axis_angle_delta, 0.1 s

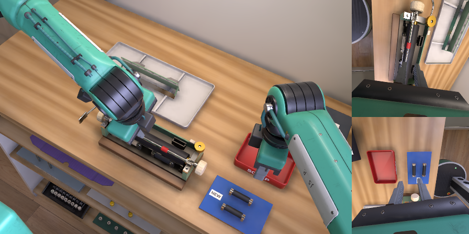R 514 -382 158, -1 1 -100, -98 -17 1, 34. L 475 -109 128, 34 0 -94, 94 1 34, 18. Base. Camera 102 -382 812, 52 27 -81, 51 -86 5

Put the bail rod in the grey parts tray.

right position: 0.0 0.0 0.0
left position: -0.8 -0.8 -1.0; rotation: 0.58 0.39 0.71 0.1
base: 0.0 0.0 0.0
